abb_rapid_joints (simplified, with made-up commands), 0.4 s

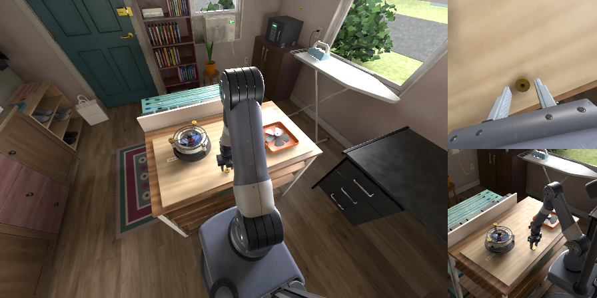R joints 9 49 108 0 23 0, 414 -58 51, 0 0 -100, -17 -99 0, 45. Torso joints 578. Base. Head -22 52. Camera 11 125 797, 57 -23 -79, -37 -93 0
MoveAbsJ [9.4,48.8,108.1,0.1,23.1,0.2], v10, fine, tool0;
g_MoveTo 44.8;
Set_torso [577.8];
Set_base [0.0,0.0,0.0];
Set_head [-21.9,52.0];

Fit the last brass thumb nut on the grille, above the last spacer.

MoveAbsJ [9.4,52.4,107.5,0.6,20.0,-0.3], v60, fine, tool0;
Set_head [-21.8,51.8];
